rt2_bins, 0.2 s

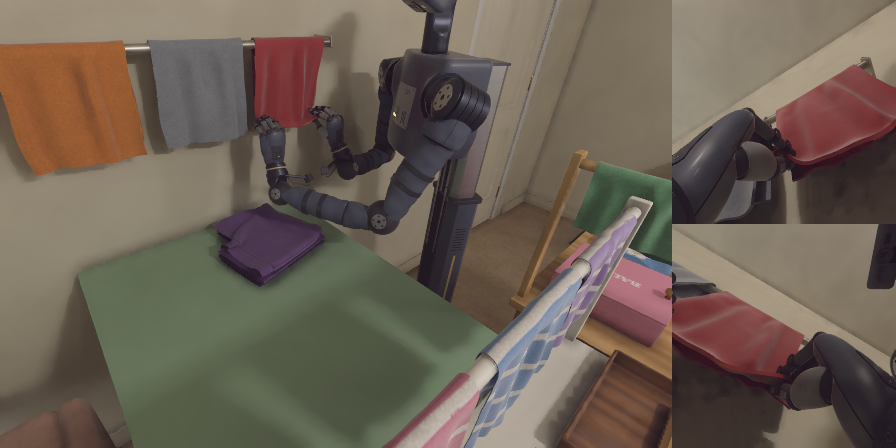R 359 -189 1144, 60 -69 41, -20 36 91, 0, tips 16 38 125, 22 51 126, 2 47 126, -12 47 122, -28 49 110. L 510 -86 1145, 30 -86 41, 21 -36 -91, 0, tips 13 -41 125, 22 -53 126, 1 -50 127, -12 -47 122, -28 -49 109. Base. Camera 515 988 1441, -17 -83 -53, -98 19 3

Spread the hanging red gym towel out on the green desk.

0 128 129 128 128 128 128 255 128 128 128 128 128 128 128 128 128 128 128 128 128 128 128 128 129 128 128 128 128 255 128 128 128 128 128 128 128 128 128 128 128 128 128 128 128 128 128 142
